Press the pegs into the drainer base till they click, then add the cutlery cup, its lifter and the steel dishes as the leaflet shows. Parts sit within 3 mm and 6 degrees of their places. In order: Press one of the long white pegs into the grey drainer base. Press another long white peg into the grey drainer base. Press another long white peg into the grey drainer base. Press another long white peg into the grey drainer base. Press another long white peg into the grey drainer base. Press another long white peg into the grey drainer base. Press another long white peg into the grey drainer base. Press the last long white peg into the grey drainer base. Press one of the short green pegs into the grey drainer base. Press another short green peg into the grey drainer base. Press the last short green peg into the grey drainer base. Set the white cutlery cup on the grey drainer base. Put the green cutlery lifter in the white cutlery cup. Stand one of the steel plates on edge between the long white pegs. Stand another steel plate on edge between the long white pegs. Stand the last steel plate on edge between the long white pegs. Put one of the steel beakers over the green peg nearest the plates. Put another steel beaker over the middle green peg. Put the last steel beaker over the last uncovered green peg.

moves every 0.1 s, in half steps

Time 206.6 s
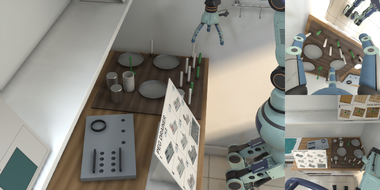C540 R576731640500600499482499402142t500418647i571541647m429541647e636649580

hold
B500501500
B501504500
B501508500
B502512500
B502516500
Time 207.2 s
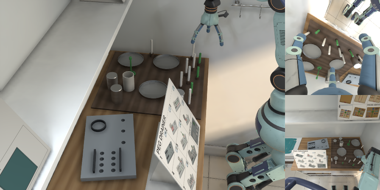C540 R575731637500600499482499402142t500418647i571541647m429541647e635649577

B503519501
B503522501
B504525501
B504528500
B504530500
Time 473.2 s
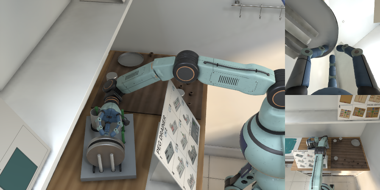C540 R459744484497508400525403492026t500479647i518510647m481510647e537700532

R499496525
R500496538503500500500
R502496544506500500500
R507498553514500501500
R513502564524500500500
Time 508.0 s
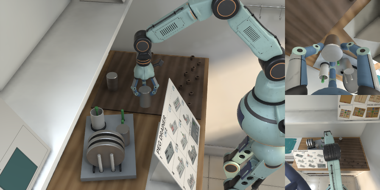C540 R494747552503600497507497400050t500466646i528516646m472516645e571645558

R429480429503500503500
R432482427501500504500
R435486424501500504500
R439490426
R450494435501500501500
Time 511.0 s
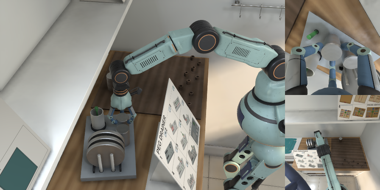C540 R471763526499600502507502400053t500463646i529517645m472516645e552673542

R500498500t500496500i504502500m496503500
R500482500t500486501i514507501m486508501
R500466503t500487500
R498464518499502501500t500493500i510505501
R492468539500506503500t500499500m496502500
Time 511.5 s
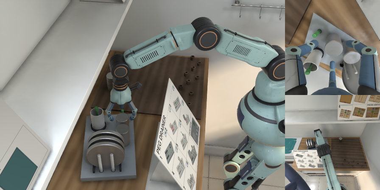C540 R470757529498600501505501400082t500450646i542524647m458524646e553670543

R486480569501508504500
R481488590501510507500
R480492601500512508500
R480492607501512507500
R479492605501512507500
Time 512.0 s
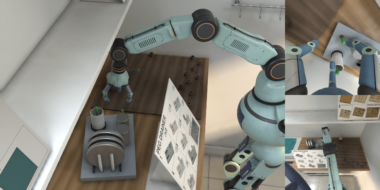C540 R465753554492600502495502400082t500451647i542524647m458524646e553667555

R479492605501512510500
R479494605501512510500
R478492608501512507500
R477494609501510507500
R477496609501510507500
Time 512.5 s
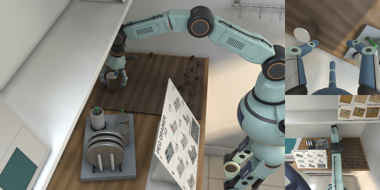C540 R458751584485599503484501401082t500451647i542524647m458524646e552671568

R478500608501510507500
R480506604501510507500
R481514587501512510500
R486522569501514510500
R492524539501510507500
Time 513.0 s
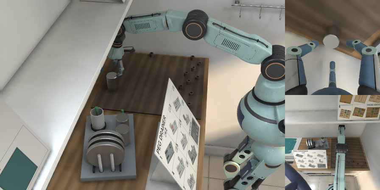C540 R454755607479598505474499404082t500451647i542524647m458524646e550681580

R498522513501506504500
R499514501
R500504500501502501500
hold
hold
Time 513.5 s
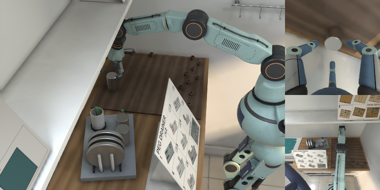C540 R453757608477597506471499404082t500451647i542524647m458524646e550681581

R500516500t500501500i499500500m501499500
R501532501t500505500i494497500m506497500
R503540503t500501500i499500500m501500500
R501540501t500505499i494496499m506497499
R500536500t500499500i502501500m498501500
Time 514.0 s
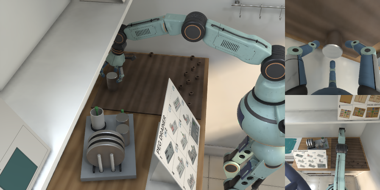C540 R454766608477597506471499404073t500455646i538522646m462522646e549683581

R500528500
R500516500
hold
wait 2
Rt500512500i490494500m510494500
hold
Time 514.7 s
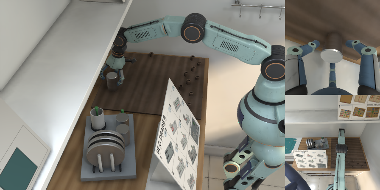C540 R454769608477597506471499404076t500455647i540523647m460523647e548685582

Rt500512500i490494500m510494500
Rt500504499i495497499m505497499
Rt500513496i483490494m517490494
Rt500522492i474485488m527484488
Rt500524491i472484487m528484487
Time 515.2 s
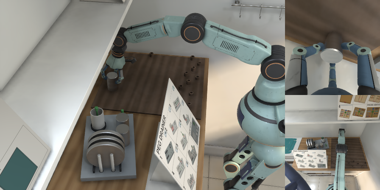C540 R454769608477597506471499404052t500466646i529516646m470517646e548685582

Rt500522492i474485488
Rt500520492i476486489m525485489
Rt500519493i477487490m523485490
Rt500518494i478488491m522486491
R500490500500498500500t500517494i479488491m521486491
R501474499
